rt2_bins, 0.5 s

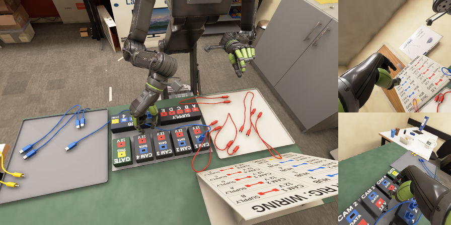R 570 -326 128, 36 8 -93, 31 -95 4, 12, tips 15 27 124, 15 66 125, 7 43 74, -10 41 66, -22 39 59. L 452 48 233, 92 -4 -40, -38 24 -89, 14, tips 15 -27 125, 15 -68 126, 6 -44 74, -10 -40 66, -22 -39 59. Base. Camera 845 -330 625, -54 16 -82, 20 98 5

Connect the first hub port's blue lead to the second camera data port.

0 135 79 121 119 160 191 223 128 128 128 128 128 128 128 128 128 128 128 128 128 128 128 128 128 128 128 128 128 217 128 128 128 128 128 128 128 128 128 128 128 128 128 128 128 128 128 128
